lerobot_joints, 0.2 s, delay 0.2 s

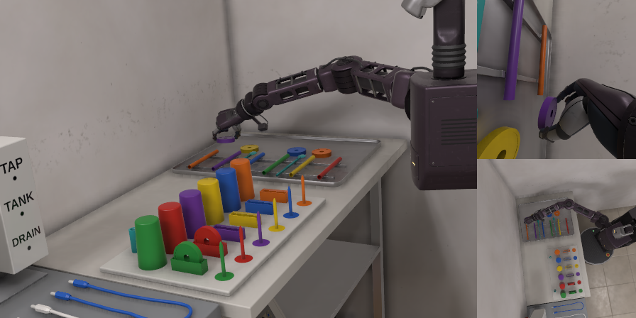R joints 100 61 -119 58 76 -23 -17, 630 -539 57, 28 -60 -75, 94 34 8, 36, tips 13 5 105, 13 70 106, 5 37 55, -8 34 49, -18 34 44. Torso joints 523. Base. Camera 267 1314 555, 17 -94 -29, -99 -15 -9
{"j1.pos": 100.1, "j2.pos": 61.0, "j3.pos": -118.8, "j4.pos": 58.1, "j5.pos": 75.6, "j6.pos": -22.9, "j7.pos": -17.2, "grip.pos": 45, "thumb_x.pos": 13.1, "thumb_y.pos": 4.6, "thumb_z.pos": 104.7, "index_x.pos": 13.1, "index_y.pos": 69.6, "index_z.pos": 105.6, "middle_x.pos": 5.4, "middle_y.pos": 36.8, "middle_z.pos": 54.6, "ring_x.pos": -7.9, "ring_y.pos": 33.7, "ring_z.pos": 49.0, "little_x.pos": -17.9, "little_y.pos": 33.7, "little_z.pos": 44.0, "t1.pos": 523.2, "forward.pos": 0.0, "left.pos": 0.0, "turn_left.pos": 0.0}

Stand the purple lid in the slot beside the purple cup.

{"j1.pos": 105.4, "j2.pos": 63.5, "j3.pos": -114.7, "j4.pos": 73.3, "j5.pos": 64.6, "j6.pos": -35.9, "j7.pos": 10.2, "grip.pos": 27, "thumb_x.pos": 13.7, "thumb_y.pos": 16.4, "thumb_z.pos": 104.0, "index_x.pos": 13.9, "index_y.pos": 58.3, "index_z.pos": 104.7, "middle_x.pos": 5.4, "middle_y.pos": 37.8, "middle_z.pos": 52.8, "ring_x.pos": -7.9, "ring_y.pos": 34.2, "ring_z.pos": 48.5, "little_x.pos": -17.8, "little_y.pos": 34.2, "little_z.pos": 43.5, "t1.pos": 523.2, "forward.pos": -0.1, "left.pos": 0.2, "turn_left.pos": 0.0}
